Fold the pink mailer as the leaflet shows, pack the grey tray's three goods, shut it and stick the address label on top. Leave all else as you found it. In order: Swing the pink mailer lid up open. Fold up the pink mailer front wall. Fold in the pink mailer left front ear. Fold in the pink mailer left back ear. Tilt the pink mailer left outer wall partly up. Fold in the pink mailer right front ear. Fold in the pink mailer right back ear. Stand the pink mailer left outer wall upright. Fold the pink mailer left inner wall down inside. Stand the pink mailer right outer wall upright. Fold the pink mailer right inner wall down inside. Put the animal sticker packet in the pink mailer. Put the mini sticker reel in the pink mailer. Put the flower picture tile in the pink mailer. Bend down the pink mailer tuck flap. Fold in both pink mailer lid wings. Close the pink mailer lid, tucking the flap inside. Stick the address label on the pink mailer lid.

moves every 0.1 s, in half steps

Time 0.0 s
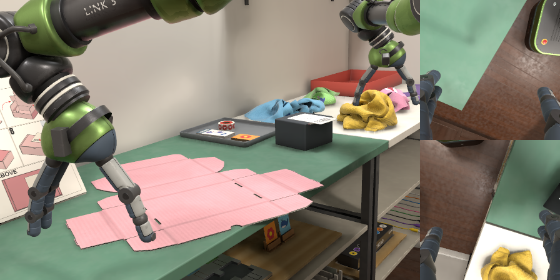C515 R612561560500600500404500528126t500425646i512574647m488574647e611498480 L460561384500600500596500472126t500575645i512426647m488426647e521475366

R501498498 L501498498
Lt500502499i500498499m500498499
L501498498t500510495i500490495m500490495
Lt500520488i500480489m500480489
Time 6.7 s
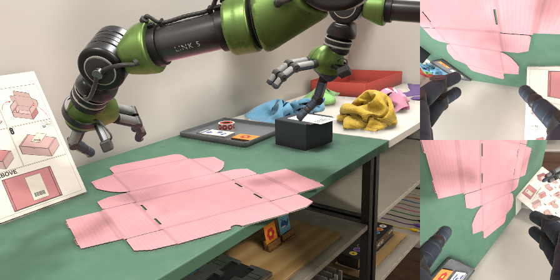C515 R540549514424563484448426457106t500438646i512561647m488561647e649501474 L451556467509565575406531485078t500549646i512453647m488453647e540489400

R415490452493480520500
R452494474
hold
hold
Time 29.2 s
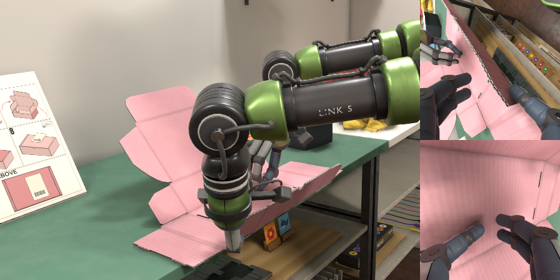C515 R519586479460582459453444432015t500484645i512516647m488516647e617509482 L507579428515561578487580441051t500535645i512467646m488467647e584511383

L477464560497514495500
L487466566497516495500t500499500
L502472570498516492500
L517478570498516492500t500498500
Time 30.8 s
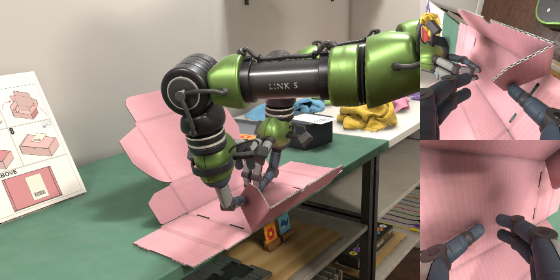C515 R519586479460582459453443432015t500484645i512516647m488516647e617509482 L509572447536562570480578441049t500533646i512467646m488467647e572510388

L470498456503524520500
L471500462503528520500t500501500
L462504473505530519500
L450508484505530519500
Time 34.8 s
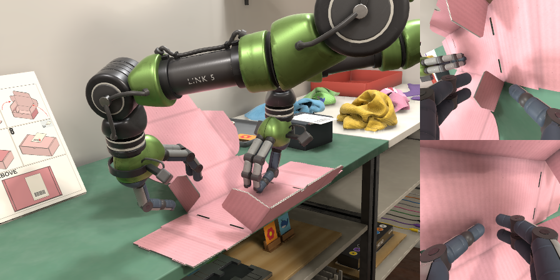C515 R519586479460582459453444432015t500484645i512516647m488516647e617509482 L483574446550565557438573472051t500535645i512467646m488467647e545502395

L510502414498480484500
L510504413499478480500
L508504415498474476500
L508504415497470474500t500504500i500496500m500496500
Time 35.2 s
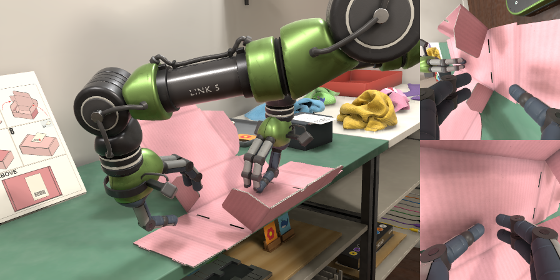C515 R519586479460582459453443432015t500484645i512516647m488516647e617509482 L484574432550560563450579464051t500535645i512467646m488467647e547503390

L509500419498472476500t500508500i500492500m500492500
L510496421499474480500
L507502419499480482500
L506508422498484486500
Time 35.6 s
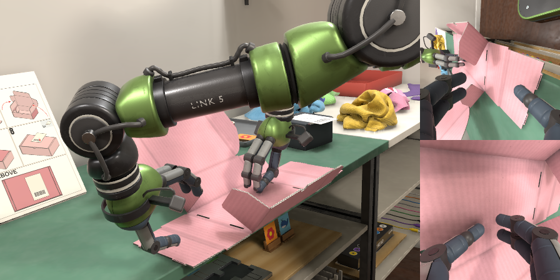C515 R519586479460582459453443432015t500484645i512516647m488516647e617509482 L485574418547554570466584457065t500542645i512460646m488460647e547504384

L503510443
L502506468
L501502489499498498500
hold
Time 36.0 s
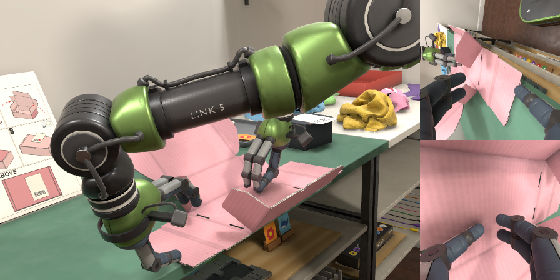C515 R519586479460582459453444432015t500484645i512516647m488516647e617509482 L485575411546553572471585456066t500542645i512459646m488459647e546503382

hold
hold
L501524504
L503550503
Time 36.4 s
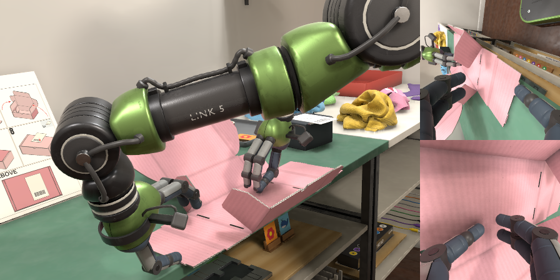C515 R519586479460582459453443432015t500484645i512516647m488516647e617509482 L485577411546552572472585456066t500542645i512459646m488459647e546503382

L505560505
L510554508
L520538520
L530524533
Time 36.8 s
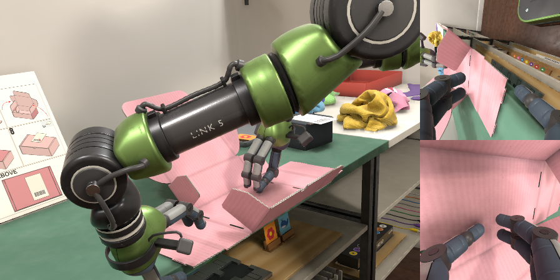C515 R519586479460582459453444432015t500484645i512516647m488516647e617509482 L487586412546552572472585456066t500542645i512459646m488459647e542501382

L537506544
L535488546
L523464539502500499500
L508442531503500497500
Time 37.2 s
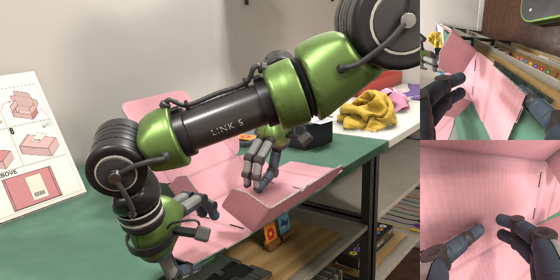C515 R519586479460582459453443432015t500484645i512516647m488516647e617509482 L491583419546552572472585456066t500543645i512459646m488459647e549504384

L499424527509500495500
L500416531512500493500
L506416538516500490500
L514418544518500489500t500499500
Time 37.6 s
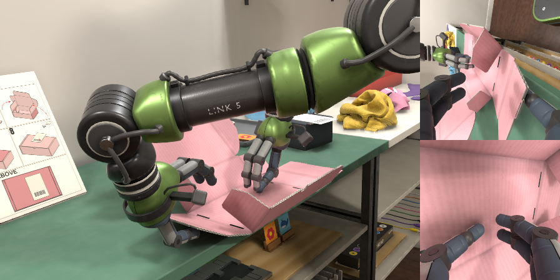C515 R519586479460582459453444432015t500484645i512516647m488516647e617509482 L491570424548546575475589461067t500544645i512459646m488459647e552505385

L523424548519500487500t500498500
L534430549521500486500
L541438551523500486500t500497500
L548446555523500486500t500499500
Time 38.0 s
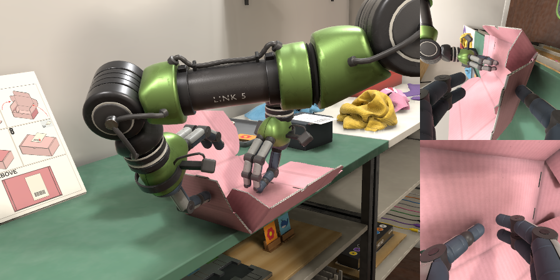C515 R519586479460582459453444432015t500484645i512516647m488516647e617509482 L497559432550534580482594472067t500543645i512459646m488459647e555507386

L553464560523500486500t500495500i500504500m500504500
L556484564519500487500t500494500i500505500
L557506566516500490500t500493500i500505500m500505500
L556524564511500493500t500492499i500506499m500506499
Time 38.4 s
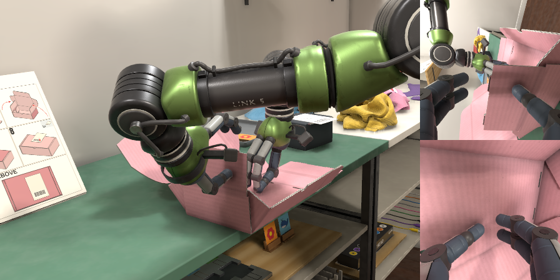C515 R519586479460582459453444432015t500484645i512516647m488516647e617509482 L505556442552522582488598481057t500538645i512464646m488463647e561508387

L554542562504500499500t500492499i500507499m500507499
L545548552499500502500t500493499i500506499m500506499
L515514519498500501500t500499500i500502500m500502500
L482474480501500498500t500507501i500496501m500496500
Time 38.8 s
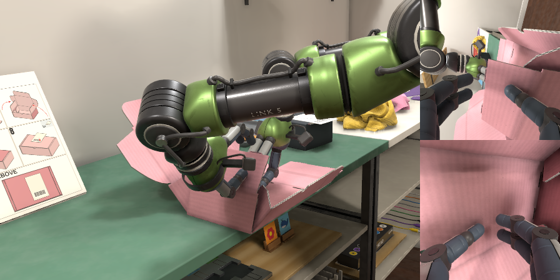C515 R519586479460582459453444432015t500484645i512516647m488516647e617509482 L510561448552521582488598482043t500529644i512469646m488469646e565509388

L452456445500500500500t500511502i500492501m500493501
L436462424493500504500t500510502m500493501
L428486418484500510500t500508500
R515516502 L431508419477500514500t500496500i500505500m500505500
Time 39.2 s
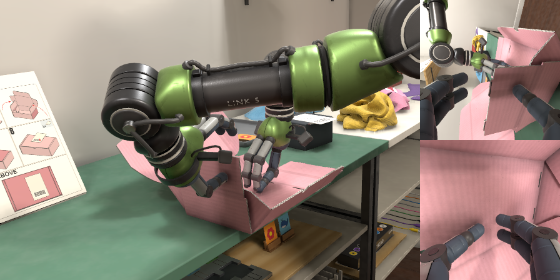C515 R519586479460582459453444432015t500484645i512516647m488516647e617509482 L500556436552526582486597478061t500541646i512462646m488462647e559508386

R516488504 L436520424476500517500t500495500i500505500m500505500
R514452507501502498500 L442524429475500515500t500492500i500508500m500509500
R515422510501504498500 L450522439475502515500t500488500i500512500m500512500
R512408513500508500500t500479501 L459514455474502517500t500488500i500512500m500513500
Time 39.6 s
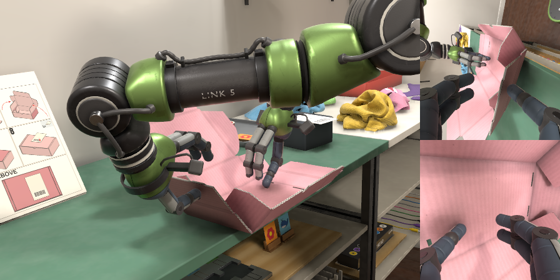C515 R521579481461583460451445432045t500454649i512516647m488516647e619509482 L490561425549541577478591465039t500529646i512473647m488473647e553506385

R512416513498510501500t500509499 L471492477474504517500t500488500i500512500m500513500
R520436513494514502500t500526498 L484468500474504517500t500495500i500505500m500506500
R550462507491522505500t500527497 L498452525474506519500t500495500i500505500m500505500
R580480504488530507500t500518497 L510450545473506522500t500497499i500502499m500503499
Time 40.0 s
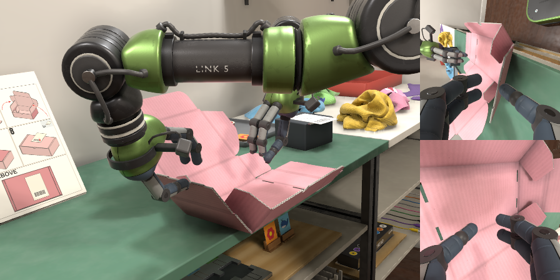C515 R525569482456581462446442439022t500477647i512516647m488516647e624510481 L487557425546557568468582453021t500520646i512481647m488482647e553506386

R604486501486534510500 L525462562475508523500t500492497i500506498m500507497
R615486502485534512500 L532476574477508523500t500498499i500501499m500502499
R615486504485534512500 L540496578481508522500t500495499i500504499m500504499
R615488504485532514500t500496500i500504500m500504500 L540510580484506519500t500492498i500506499m500506499
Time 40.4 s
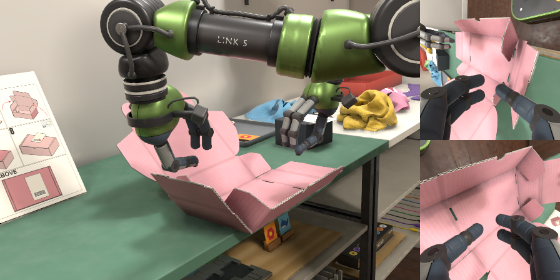C515 R542566483444575465440434455017t500482646i512516647m488516647e645511478 L492554436541571558456571445012t500515644i512485645m488487645e559508390

R610490502486532516500i500505500m500505500 L539524576488504516500t500492497i500507498m500507498
R605492499486530518500i500504500m500504500 L538532573490504515500t500504502i500497502m500495502
R594500496487530520500t500490500i500510500m500510500 L538540571491504513500i500495502m500493502
R583512492485528521500t500487500i500513500m500513500 L535544569491504513500
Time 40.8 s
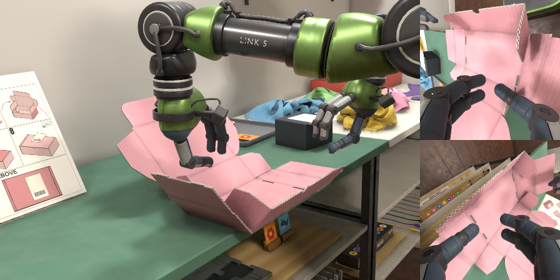C515 R558565483431566470441425471033t500474646i512524647m488524647e667507472 L498559448536577552449563441013t500516645i512485646m488486646e565509392

R568540492485526523500 L533546568490504511500
R550568495487522522500 L532548566492504510500
R519588501492516517500 L530550566494504508500
R491590506 L527550561494504508500
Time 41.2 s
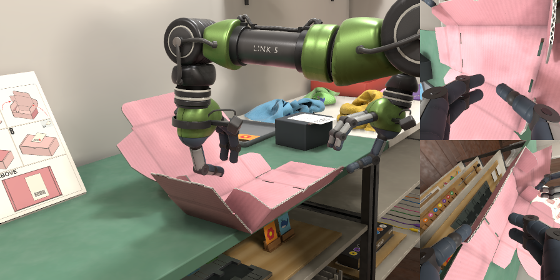C515 R565575482421556475447417482050t500466646i512533647m488533647e677503466 L503567459533581548445558440016t500517645i512484646m488484646e566509395

R483566507 L520538544
R486536504
hold
hold
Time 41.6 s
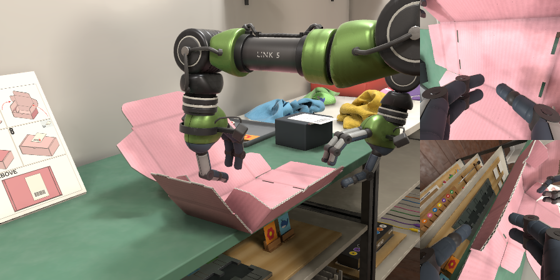C515 R563582483421556475447417483050t500466646i512533647m488533647e673504468 L504571463532583546443556440016t500517645i512484646m488484646e566509397

hold
hold
hold
R500500500
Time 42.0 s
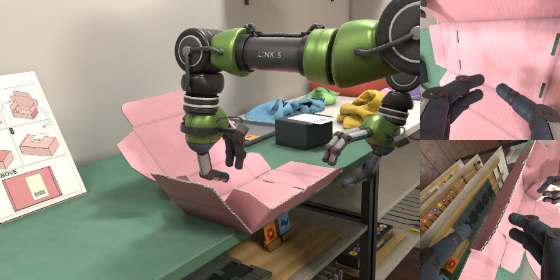C515 R563582483421556475447417483050t500466646i512533647m488533647e673504468 L505571463532583546443556440016t500517645i512484646m488484646e566509397

L499500498
L501498496
hold
hold
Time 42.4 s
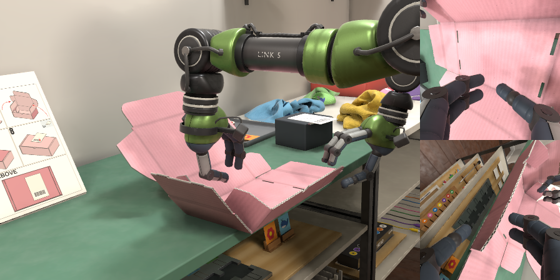C515 R563582483421556475447417483050t500466646i512533647m488533647e673504468 L504571463532583546443556440016t500517645i512484646m488484646e566509397

hold
hold
L508532506
L514564515
L519582516
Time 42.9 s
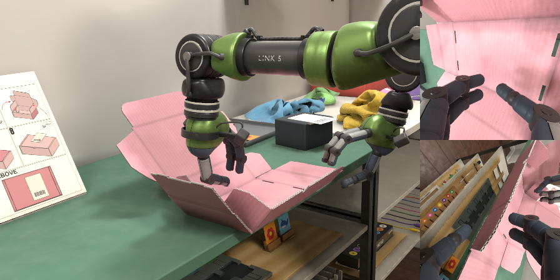C515 R563582483421556475447417483050t500466646i512533647m488533647e673504468 L505575463532583546443556440016t500517645i512484646m488484646e566508397

L516578514
L510566508
R498498501499498498500 L507552504
R479490506504496493500 L504532501
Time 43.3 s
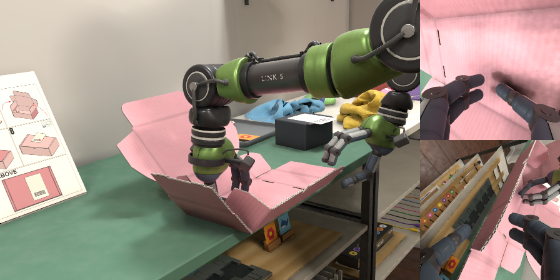C515 R563582483421556475447417483050t500466646i512533647m488533647e673504468 L507586465532583546443556440013t500514644i512484646m488484646e565508399

R456480512507492488500
R440466522505488488500 Lt500507503
R434456526499484490500 Lt500509504
R430452517494482493500 Lt500511504
